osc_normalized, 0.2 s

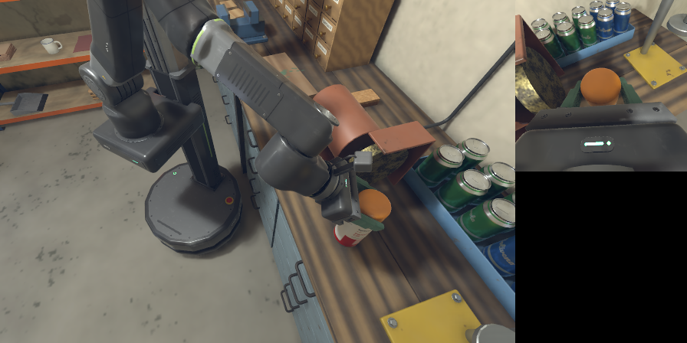R 101 750 154, -30 78 -55, 93 36 0, 65. Camera 388 650 580, -50 -28 -82, -48 88 -1

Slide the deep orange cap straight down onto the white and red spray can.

[0.005, -0.003, 0.022, 0.002, 0.005, 0.006, -0.06]
